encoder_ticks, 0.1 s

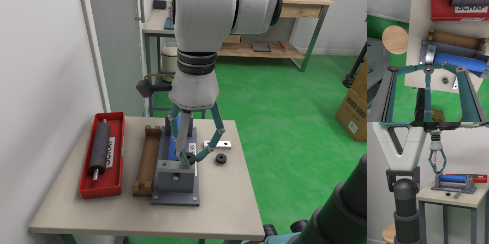R joints 85 31 -97 116 81 -84 -156, 496 -37 117, 0 0 -100, -49 -87 0, 22, tips 0 -16 198, 16 10 200, -15 9 199. Torso joints 451. Camera 569 295 468, -14 -79 -60, -99 14 3
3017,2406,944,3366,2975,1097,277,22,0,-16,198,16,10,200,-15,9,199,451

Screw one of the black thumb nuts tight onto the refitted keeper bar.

3013,2406,942,3365,2970,1100,276,7,0,1,192,-12,-5,187,11,-4,188,451
